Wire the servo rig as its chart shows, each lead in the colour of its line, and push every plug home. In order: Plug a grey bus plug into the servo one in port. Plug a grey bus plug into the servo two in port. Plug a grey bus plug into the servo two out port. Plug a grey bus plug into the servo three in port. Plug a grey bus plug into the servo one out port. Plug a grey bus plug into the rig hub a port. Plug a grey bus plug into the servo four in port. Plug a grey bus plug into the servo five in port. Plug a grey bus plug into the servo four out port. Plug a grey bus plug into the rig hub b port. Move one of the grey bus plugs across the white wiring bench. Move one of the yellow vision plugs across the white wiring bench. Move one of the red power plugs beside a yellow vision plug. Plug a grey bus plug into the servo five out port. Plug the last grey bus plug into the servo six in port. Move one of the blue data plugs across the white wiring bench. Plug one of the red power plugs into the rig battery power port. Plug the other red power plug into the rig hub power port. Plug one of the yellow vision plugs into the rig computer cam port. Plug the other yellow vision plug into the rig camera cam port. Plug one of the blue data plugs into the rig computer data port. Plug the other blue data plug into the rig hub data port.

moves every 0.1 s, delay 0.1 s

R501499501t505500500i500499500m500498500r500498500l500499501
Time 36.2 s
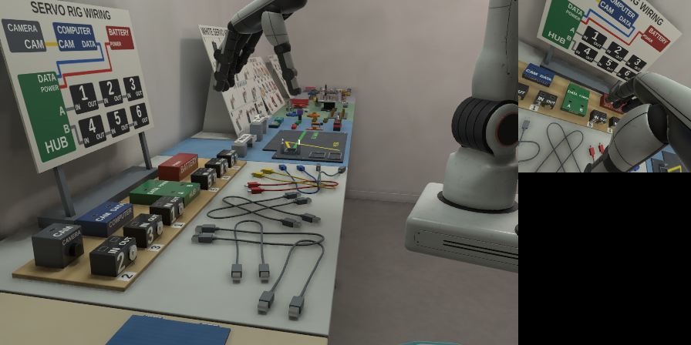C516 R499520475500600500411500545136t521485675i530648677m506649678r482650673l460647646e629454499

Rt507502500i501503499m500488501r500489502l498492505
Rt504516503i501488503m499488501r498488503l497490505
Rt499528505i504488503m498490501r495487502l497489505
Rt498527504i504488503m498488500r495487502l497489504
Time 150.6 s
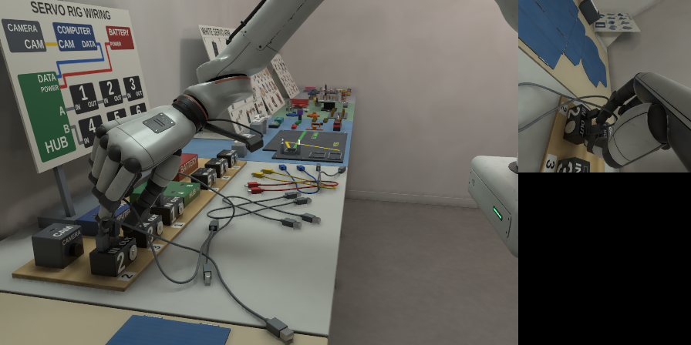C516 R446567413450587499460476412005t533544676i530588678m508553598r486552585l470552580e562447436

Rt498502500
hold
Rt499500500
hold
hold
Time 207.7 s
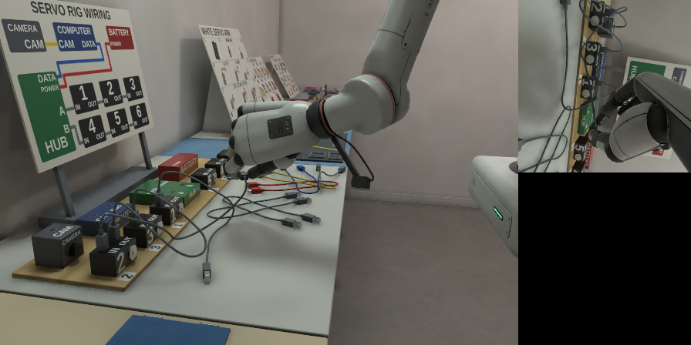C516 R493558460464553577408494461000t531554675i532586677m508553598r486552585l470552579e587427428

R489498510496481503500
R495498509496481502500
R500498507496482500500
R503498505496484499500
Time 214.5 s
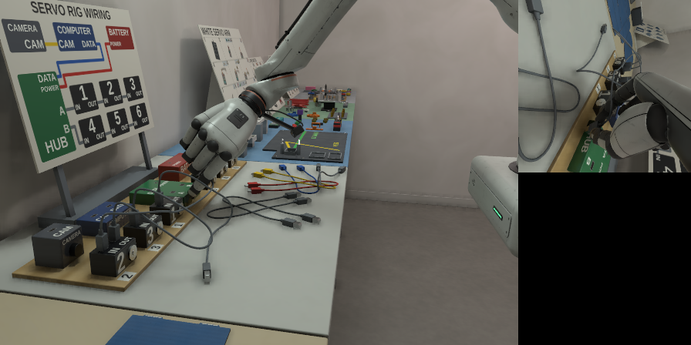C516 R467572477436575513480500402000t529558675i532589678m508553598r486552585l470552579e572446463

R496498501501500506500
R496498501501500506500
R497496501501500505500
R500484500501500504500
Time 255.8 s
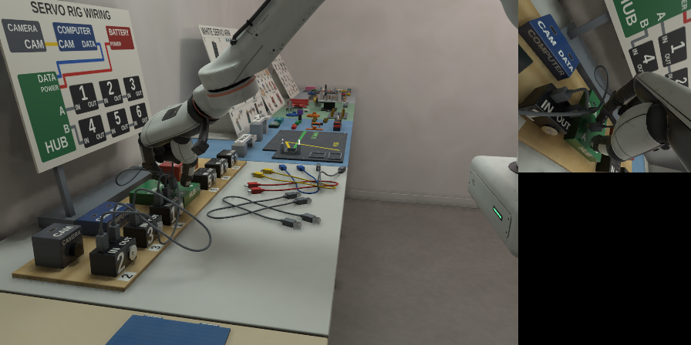C516 R457569479502586551403490521002t522547678i530589678m508553598r486552585l470552579e565444435

R501497501497497499500
Rt499500500i500498500
Ri500499500
hold
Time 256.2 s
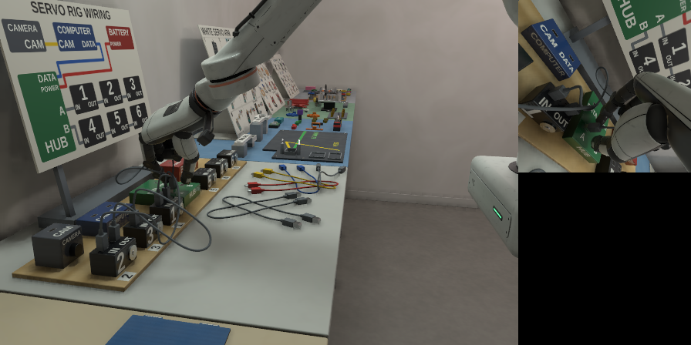C516 R457569479502587549402491519002t521547678i530588678m508553598r486552585l470552579e565443436

hold
Rt503519496i500494500
Rt505521495i501488497
Rt506518495
Rt508518493i500488496
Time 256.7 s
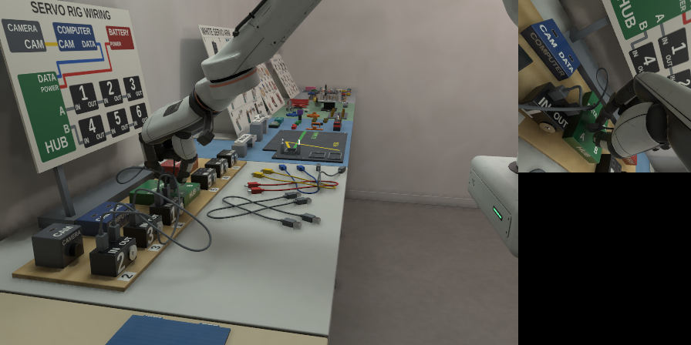C516 R457569479502587549402491519000t522558676i531586679m508553598r486552585l470552579e565443436

R501500500t509523490
Rt510526488
Rt509525488
Rt508525488
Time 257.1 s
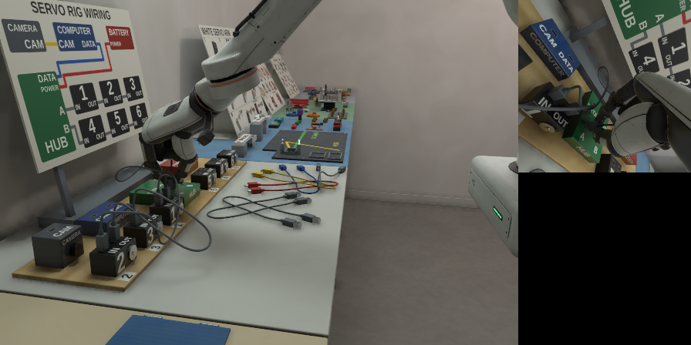C516 R457569479502587549402491519000t525562675i533588679m508553598r486552585l470552579e565443436

Rt508525488
hold
hold
R502500499
R505500497
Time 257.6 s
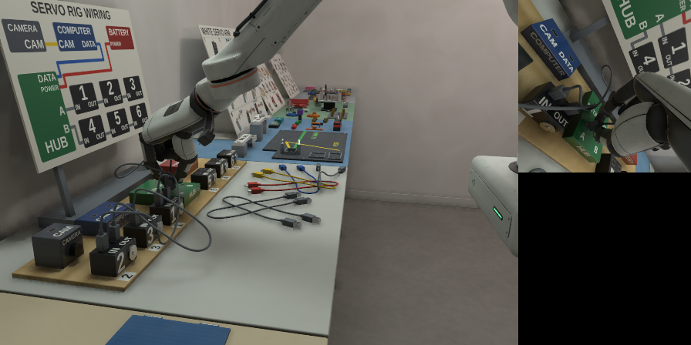C516 R457569479502587549402491519000t526563674i533589679m508553598r486552585l470552579e566443436

R505501497
R503503499
R503505500
R503507500
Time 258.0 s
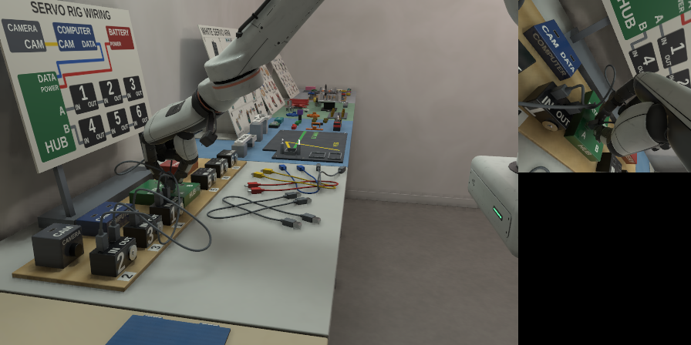C516 R458569478501587549402490519000t526566673i533592680m508553598r486552585l470552579e566443436

R503508499
R503509499
R504510500
R504512500
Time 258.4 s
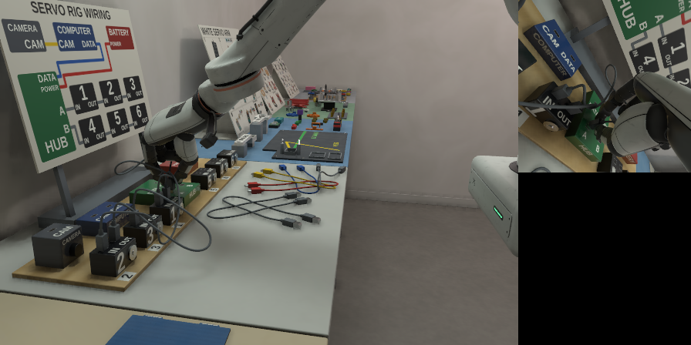C516 R458569478501587549402490519000t525567672i533592680m508553598r486552585l470552579e566443436

R504513500
R504514500
hold
hold
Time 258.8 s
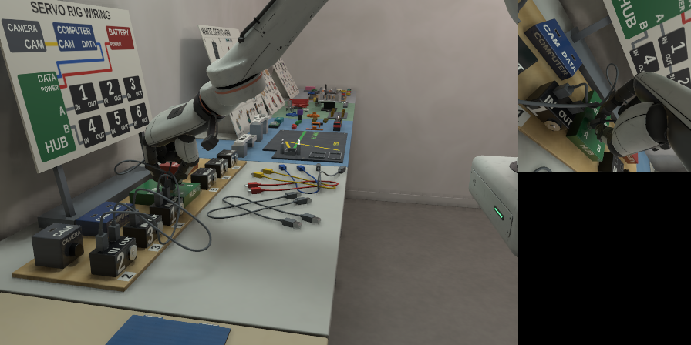C516 R458570478500587549403489519000t524569671i533594680m508553598r486552585l470552579e565443436

Rt505500501
Rt508502501
Rt510505500
Rt509509498
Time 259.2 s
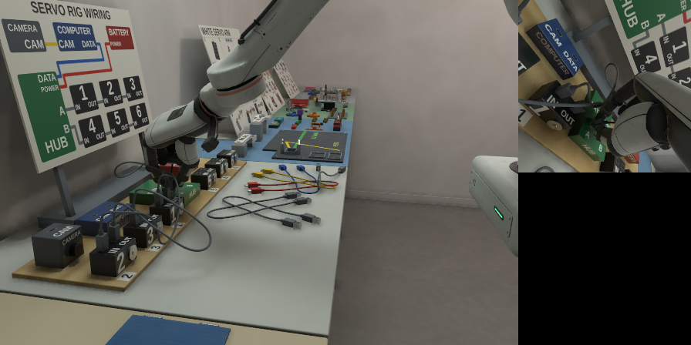C516 R458572478500587549402490519000t528562675i532590679m508553598r486552585l470552579e565444436

Rt507515495
Rt504518493
hold
hold
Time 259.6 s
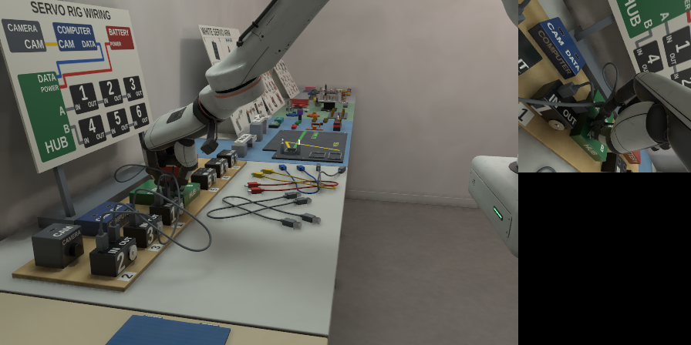C516 R458572478501587549402490519000t529563675i532590679m508553598r486552585l470552579e565444436

hold
Rt502517493
R503507500
R503509500t501517493
R504510501
R504511501
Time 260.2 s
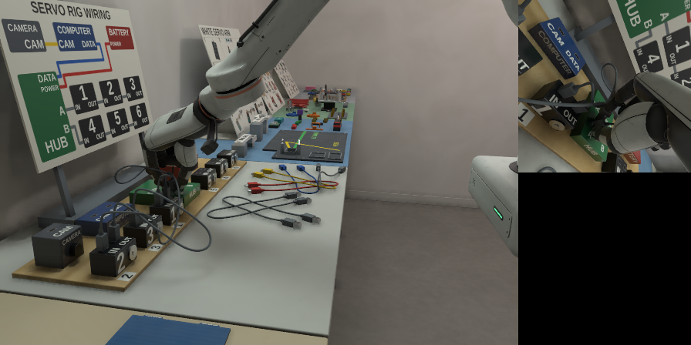C516 R458572478500587549402490519000t528563675i532590679m508553598r486552585l470552579e564444436

R504513501
hold
R504513501
hold
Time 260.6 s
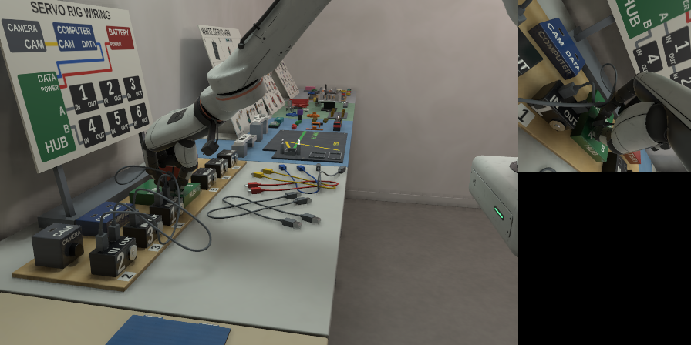C516 R458572478500587549403489519000t527563675i532590679m508553598r486552585l470552579e564444436

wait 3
R504515501
R504516501
R504518501t504517493
R504519501
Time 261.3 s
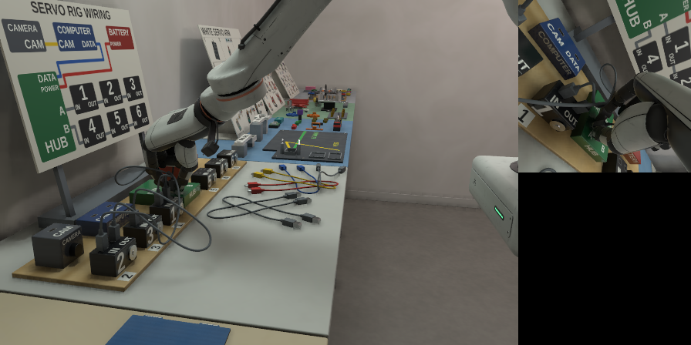C516 R458572478499587549403488519000t527563675i531589679m508553598r486552585l470552579e564444436

Rt505517493
Rt506517493
Rt507517493
R499501501500500500500
Rt508517493
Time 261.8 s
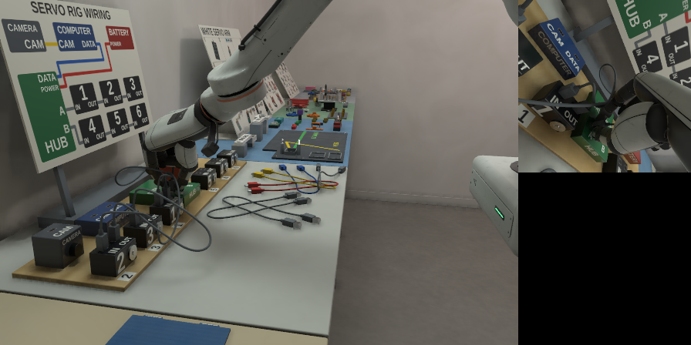C516 R458572478499587549403487520000t528563675i532590679m508553598r486552585l470552579e565444436

hold
hold
Rt505517493
hold
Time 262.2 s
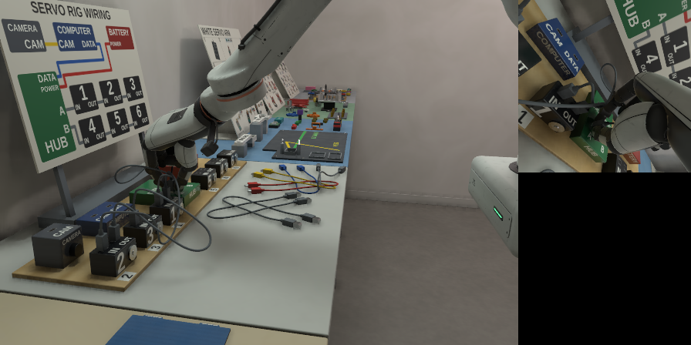C516 R458572478499587549403488520000t529563675i533590679m508553598r486552585l470552579e564444436

R501508500500499498500
R503516499499499496500t504517493
R504520499
R505522500
R505522500
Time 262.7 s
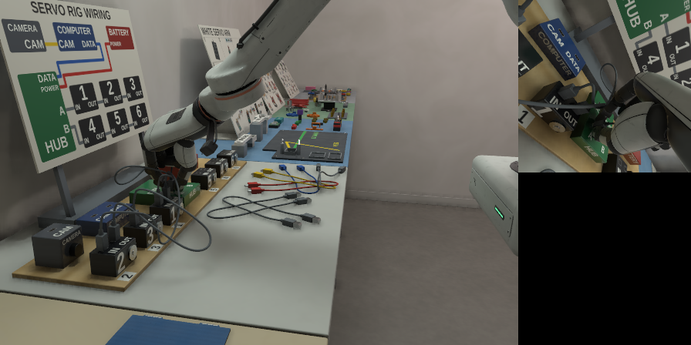C516 R458572478499587549403489519000t527563675i531590679m508553598r486552585l470552579e564445436

hold
Rt507517494
hold
R499501501500500500500
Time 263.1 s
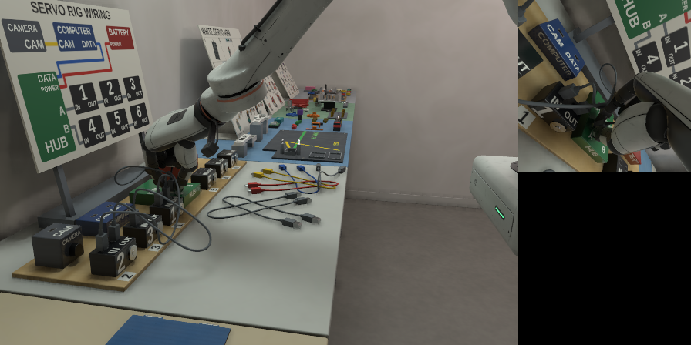C516 R458572477499587549403488519000t527563675i531590679m508553598r486552585l470552579e564445436

Rt508516493
hold
hold
Rt506517493
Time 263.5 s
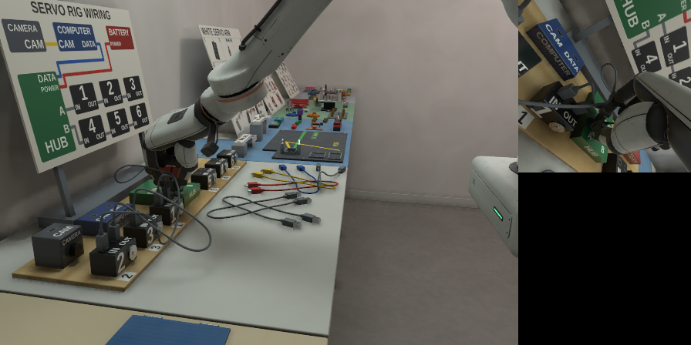C516 R458572478499587549403487520000t528563675i532589679m508553598r486552585l470552579e564444436

R499504500
R501511499499499497500
R503518499499499496500t505517493
R504521499499499496500
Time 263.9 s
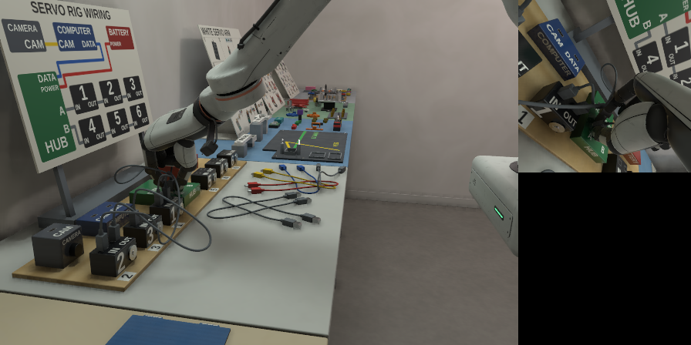C516 R458572478499587549403489519000t528562675i532589679m508553598r486552585l470552579e564444436

R504522500
R504523500
Rt507517493
R499501501500500500500
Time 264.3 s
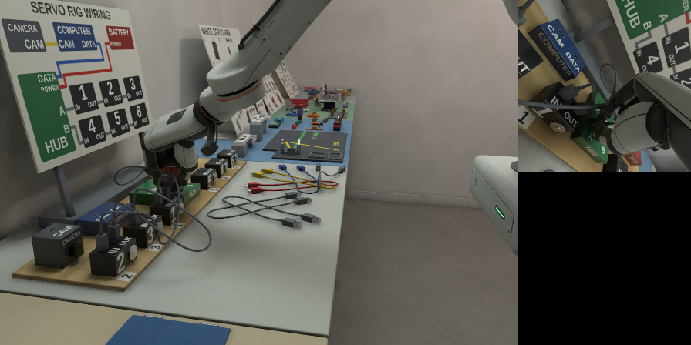C516 R458572477499587549403488519000t527563675i531589679m508553598r486552585l470552579e564445436

Rt508517494
Rt507517493
hold
hold
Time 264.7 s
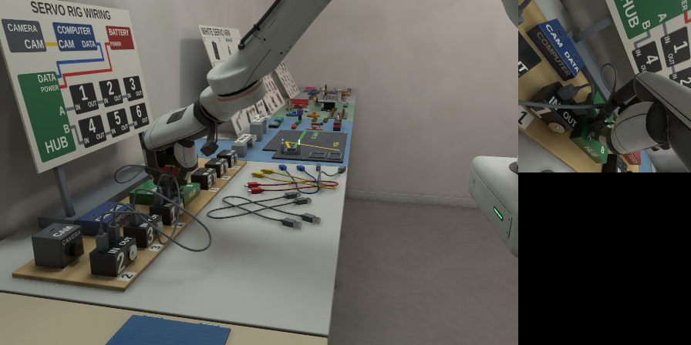C516 R458572478499587549403488519000t528562676i532589679m508553598r486552585l470552579e564444436

R501511499499499497500t506518493
R504518499499499496500t505518493
R504521499
R504522500
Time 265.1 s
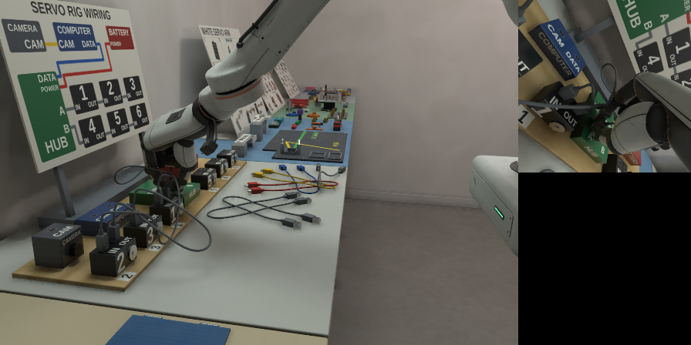C516 R457572477499587549402489519000t527562675i531589679m508553598r486552585l470552579e564445436

R504522500
Rt507517493
hold
R499501501500500500500t508517493
hold
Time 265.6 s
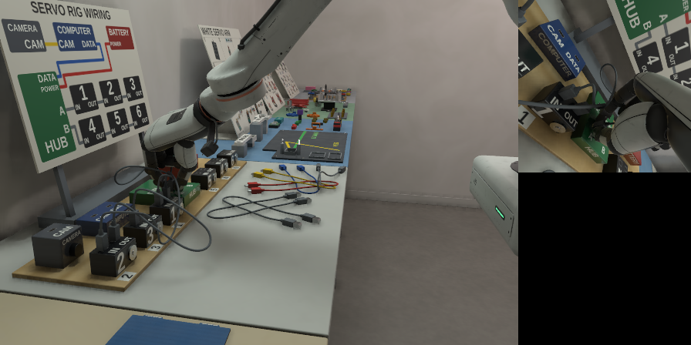C516 R457572477499587549403488519000t527562675i531589679m508553598r486552585l470552579e564445436

hold
hold
hold
R501511499500499498500t506518493
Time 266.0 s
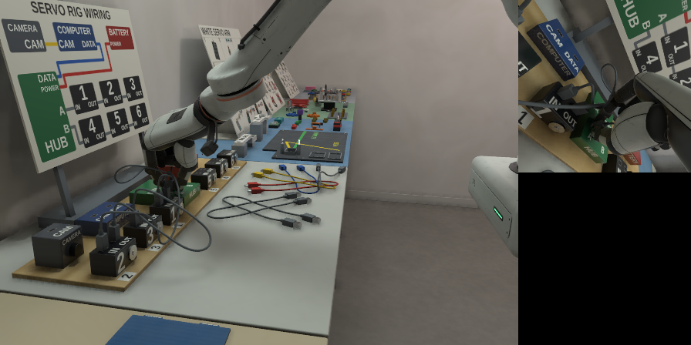C516 R457572478499587549403488519000t528562675i532589679m508553598r486552585l470552579e564444436

R504518499499499496500
R504521499
R504522500
hold
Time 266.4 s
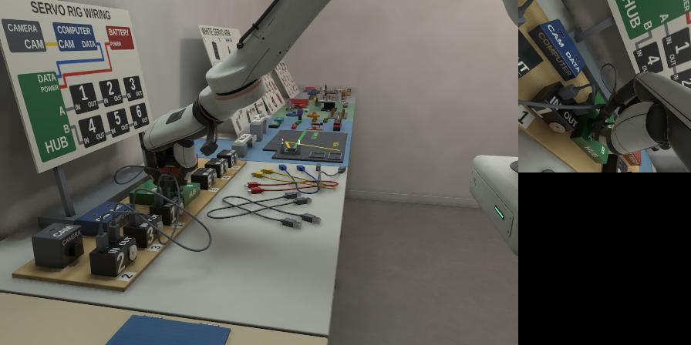C516 R457572477499587549402488519000t527562675i531589679m508553598r486552585l470552579e564445436

R504522500
hold
R499501501500500500500
Rt508517493
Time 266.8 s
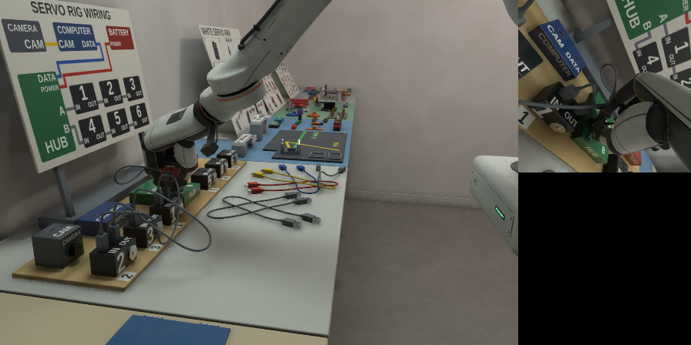C516 R458572478498587549403487519000t528563675i532589679m508553598r486552585l470552579e564444436

hold
hold
Rt506518493
R499505499500500499500
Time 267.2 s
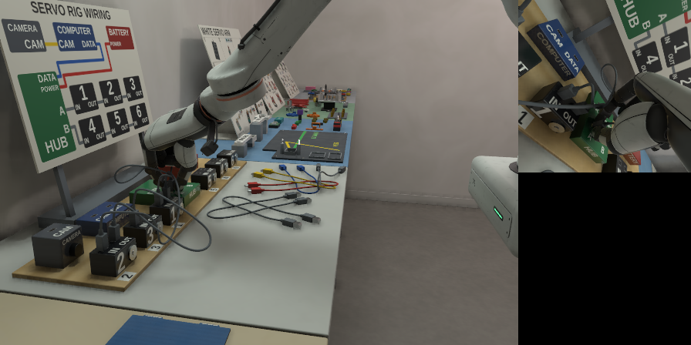C516 R457572478499587549403488519000t528562675i532589679m508553598r486552585l470552579e564444436

R502512499500500497500t505518493
R504519499499499496500
R504521500
R504522500
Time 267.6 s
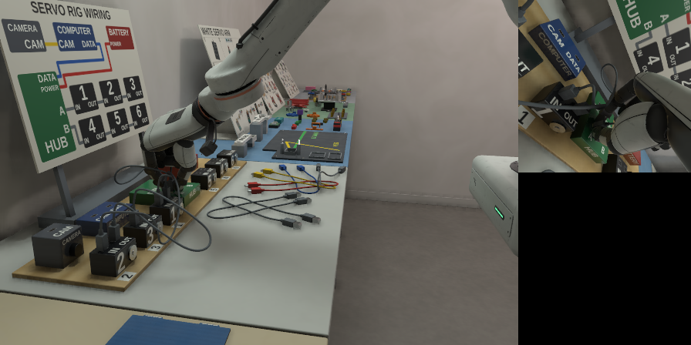C516 R457572477499587549402489519000t527562675i531589679m508553598r486552585l470552579e564445436

hold
R504522501
Rt508517493
R499501501500500500500
hold
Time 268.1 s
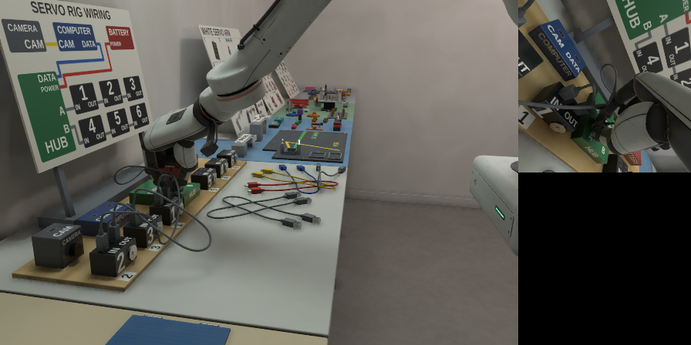C516 R458572477499587549403488519000t527563675i531589679m508553598r486552585l470552579e564444436

hold
hold
Rt506518493
hold
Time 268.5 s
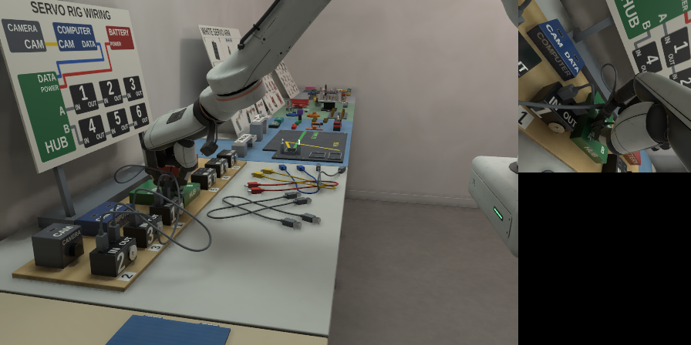C516 R457572478499587549403488519000t528562675i532589679m508553598r486552585l470552579e564444436

R500506499500500499500
R502514499499500497500t505518493
R504520499499499496500
R505522500
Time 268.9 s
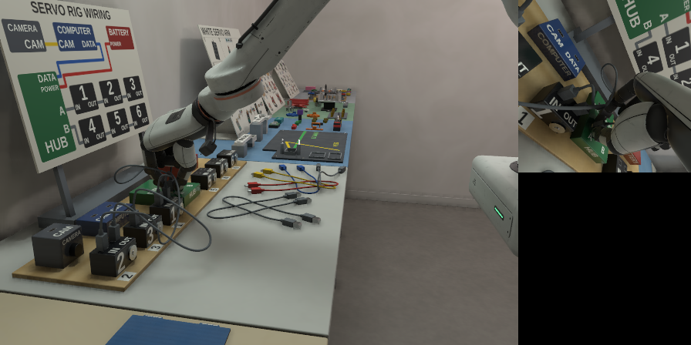C516 R457572477500587549403489519000t527562675i531589679m508553598r486552585l470552579e564445436

R505522500
hold
R504522501499500496500t507517493
hold
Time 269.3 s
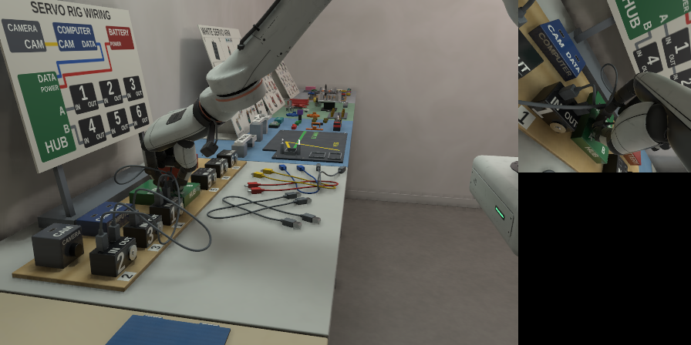C516 R457572477499587549403488519000t527562675i531589679m508553598r486552585l470552579e564445436

R499501501500500500500t508517493
hold
hold
hold
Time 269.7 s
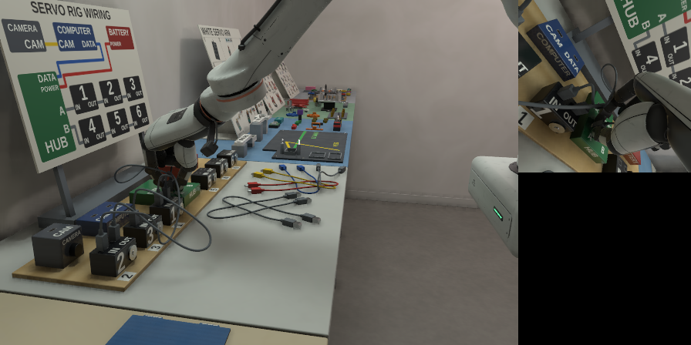C516 R457572478499587549403488520000t528562675i532589679m508553598r486552585l470552579e564444436

hold
R499503499t506518493
R502511499499499498500
R504518499499499496500t505518493
R504521500
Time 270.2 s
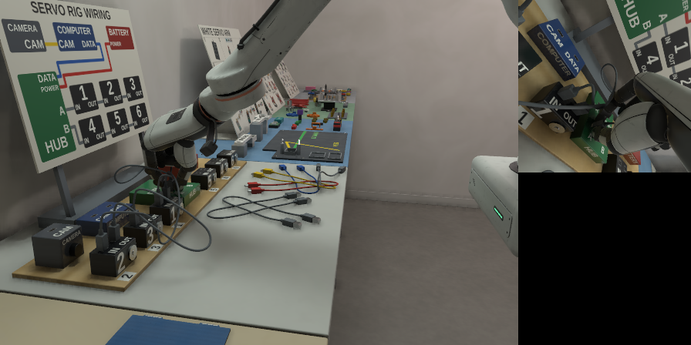C516 R457572478499587549402489519000t528562675i532589679m508553598r486552585l470552579e564444436

R505522500
hold
R504522501t507517493
hold
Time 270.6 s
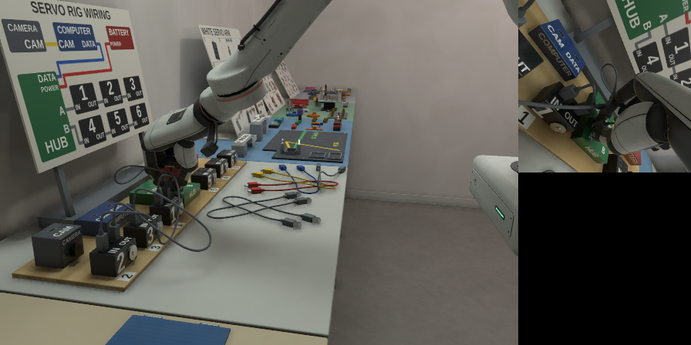C516 R458572477499587549403488519000t527563675i531589679m508553598r486552585l470552579e564445436

R499501501500500500500t508517493
hold
hold
hold
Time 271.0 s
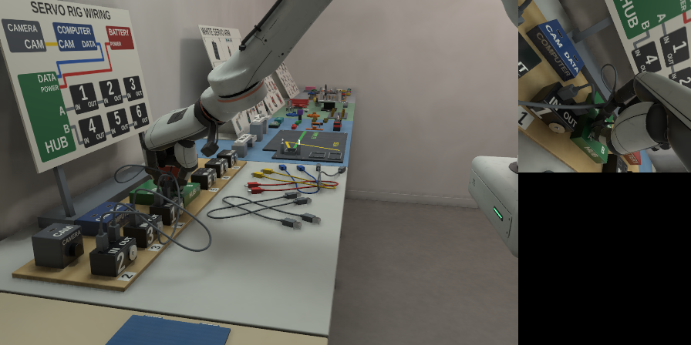C516 R458572478498587549403487519000t528562675i532589679m508553598r486552585l470552579e564444436

hold
R501502501t506518493
R503502501
R503504501t505518493
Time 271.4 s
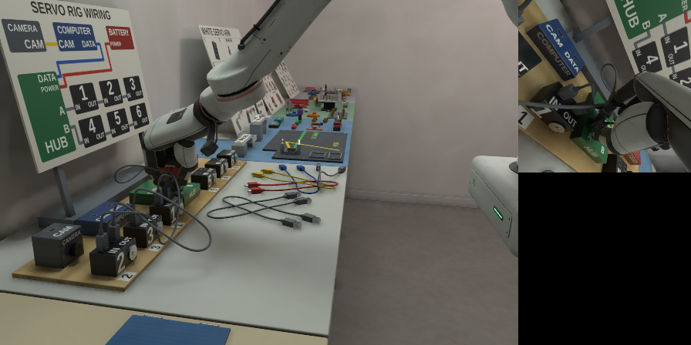C516 R458572478499587549403488519000t529563675i533589679m508553598r486552585l470552579e565444436

R503506501t504517493
R503508501
R503510501t503517494
R503512501
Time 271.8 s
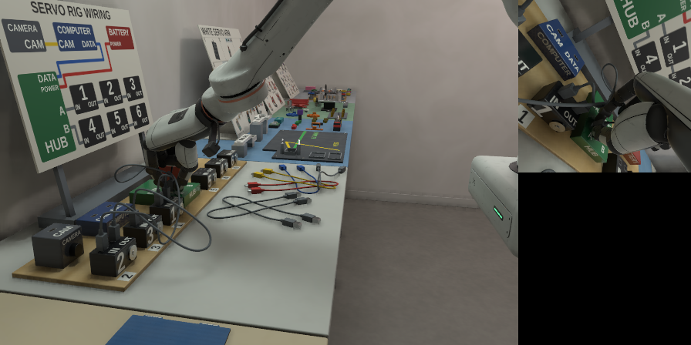C516 R458572478498587549403487519000t528563675i532590679m508553598r486552585l470552579e564444436

R504513501
hold
hold
R503513502
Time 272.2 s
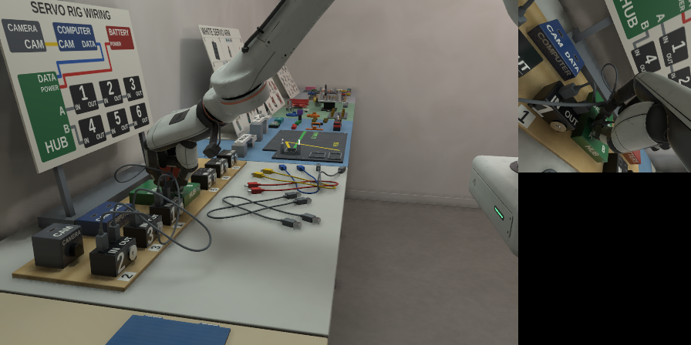C516 R458572477497587549403486519000t527565675i532591679m508553598r486552585l470552579e565444436

Rt505516494
hold
hold
R503510501
R504507501
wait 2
Rt504493500i500499500
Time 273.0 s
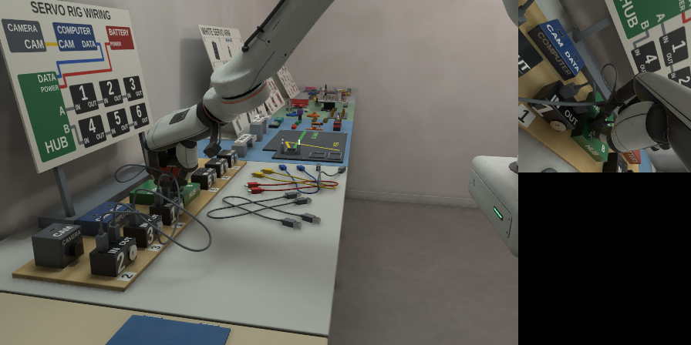C516 R458572478497587549403486519000t528565675i532591680m508553598r486552585l470552579e565444436

Rt510492499i500499500
Rt511494499
Rt511489500i501500500
Rt510482503i500499500
